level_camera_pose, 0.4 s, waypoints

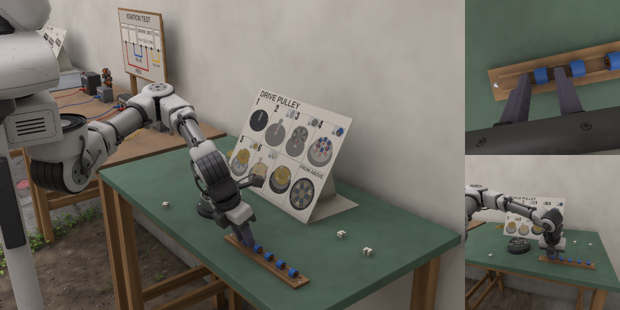R 7 646 1086, 30 93 22, 58 1 -82, 29. Base. Camera 676, -1 37 93, 100 4 0
R502661522530593522558501418029 B500500500

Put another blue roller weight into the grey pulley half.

R502661522530593522559501419012 B500499500
